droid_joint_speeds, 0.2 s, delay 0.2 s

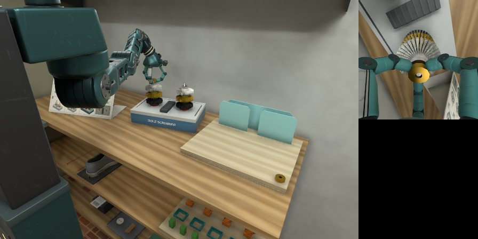R joints -32 81 31 -36 -93 -120, 645 276 1004, 0 1 -100, -81 59 0, 28, tips 0 -21 135, 19 11 135, -21 12 135. Torso joints 557. Base. Camera -215 -488 1366, 73 51 -45, 57 -82 0

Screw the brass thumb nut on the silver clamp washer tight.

[0.00, 0.01, -0.02, 0.00, 0.01, 0.01, 0.76, 0.000, -0.009, 0.001, 0.011, 0.010, 0.002, -0.007, 0.003, -0.001, 0.000, 0.000, 0.000, 0.00]
